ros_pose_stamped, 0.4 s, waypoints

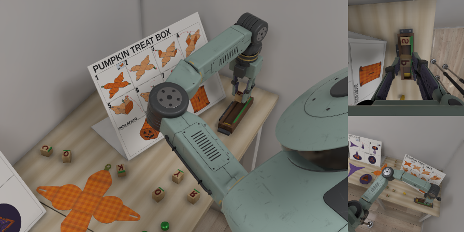R 673 -334 86, 6 -3 -100, -94 -35 -5, 27. Base. Camera -75 479 1021, 58 -43 -69, -59 -80 0
pose: {position: {x: 0.6733, y: -0.3342, z: 0.0863}, orientation: {x: -0.820, y: 0.572, z: -0.032, w: 0.005}}
gripper: {position: 0.0274}
base: {forward: 0.0000, left: 0.0000, turn_left: 0.000}

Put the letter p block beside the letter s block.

pose: {position: {x: 0.6775, y: -0.3445, z: 0.0630}, orientation: {x: -0.833, y: 0.553, z: -0.002, w: 0.004}}
gripper: {position: 0.0218}
base: {forward: -0.0001, left: -0.0001, turn_left: 0.000}
